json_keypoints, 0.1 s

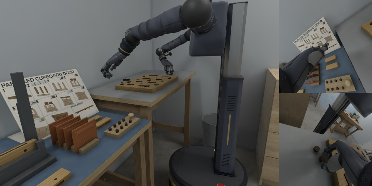R 308 -324 866, -3 3 -100, -71 70 5, 25, tips 15 26 124, 23 66 125, 6 65 125, -10 40 59, -21 40 54. L 467 385 973, 0 0 -100, -100 0 0, 0, tips 64 -96 80, 23 -81 105, 5 -84 111, -13 -78 106, -32 -69 91. Base. Camera 92 1173 1133, 30 -91 -27, -95 -30 -5
{"right": {"points": [312.3, -327.4, 985.8, 324.3, -339.3, 864.9, 292.5, -307.7, 867.0], "thumb": [14.9, 25.6, 124.1], "index": [23.5, 65.7, 125.2], "middle": [6.2, 65.2, 125.2], "ring": [-9.7, 39.7, 59.5], "little": [-21.0, 39.7, 54.0]}, "left": {"points": [466.8, 384.3, 1092.6, 456.9, 384.7, 972.6, 476.9, 384.7, 972.6], "thumb": [64.2, -96.0, 79.7], "index": [23.2, -80.6, 104.8], "middle": [4.5, -84.2, 110.8], "ring": [-13.4, -78.0, 105.9], "little": [-31.5, -68.6, 91.1]}, "base": [0.0, 0.0, 0.000]}

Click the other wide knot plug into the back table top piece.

{"right": {"points": [321.6, -316.6, 1011.7, 328.2, -323.4, 891.2, 307.6, -301.9, 892.5], "thumb": [15.3, 37.9, 121.1], "index": [22.5, 59.3, 123.4], "middle": [6.0, 58.6, 123.1], "ring": [-9.7, 40.6, 57.5], "little": [-21.0, 40.7, 52.0]}, "left": {"points": [466.4, 384.5, 1092.7, 456.6, 384.9, 972.6, 476.6, 384.9, 972.7], "thumb": [63.6, -96.5, 79.2], "index": [23.3, -80.5, 104.8], "ring": [-13.4, -77.9, 105.9], "little": [-31.6, -69.2, 91.7]}}
